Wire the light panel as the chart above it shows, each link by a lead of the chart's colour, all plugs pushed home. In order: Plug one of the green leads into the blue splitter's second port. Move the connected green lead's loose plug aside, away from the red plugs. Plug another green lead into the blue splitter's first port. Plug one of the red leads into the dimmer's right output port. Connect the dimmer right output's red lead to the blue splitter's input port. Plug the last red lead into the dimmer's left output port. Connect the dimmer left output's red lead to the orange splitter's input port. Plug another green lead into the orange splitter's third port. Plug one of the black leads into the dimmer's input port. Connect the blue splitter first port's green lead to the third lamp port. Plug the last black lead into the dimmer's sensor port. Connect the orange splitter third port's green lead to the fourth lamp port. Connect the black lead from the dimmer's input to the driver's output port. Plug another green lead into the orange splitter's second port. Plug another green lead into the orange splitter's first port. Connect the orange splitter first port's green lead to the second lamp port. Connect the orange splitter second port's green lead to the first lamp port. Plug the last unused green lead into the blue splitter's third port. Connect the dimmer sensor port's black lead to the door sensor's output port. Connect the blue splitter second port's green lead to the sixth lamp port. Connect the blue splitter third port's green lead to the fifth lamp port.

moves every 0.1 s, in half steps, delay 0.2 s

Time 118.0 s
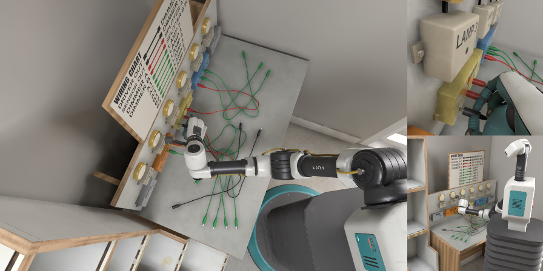C573 R469784346462587531537484591001t518535606i519556608m506545563r490543556l478542551e557748296

R484494503t504522487i505479485
R482494504
R482494504
R482492504
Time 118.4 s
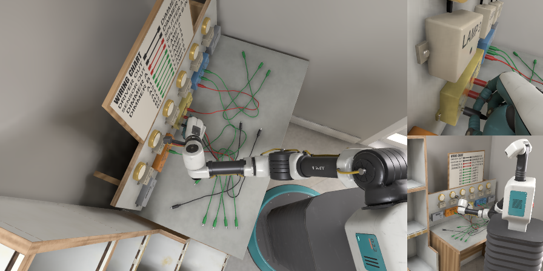C573 R468784347463588531538484591000t517535606i518556608m506545563r490543556l478542551e555747296

hold
hold
hold
R496494500t503511494i503488493
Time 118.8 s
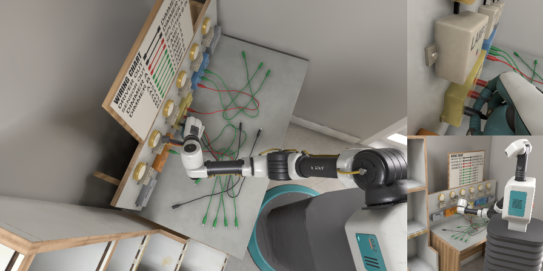C573 R467784347463588531538484591000t516536606i518557609m506545563r490543556l478542551e554746296

R499494498t500501500i500499500
Rt500498500i500502500
Rt500495501i500504500
Rt500494500i499507499m500499503r500499502l500499501
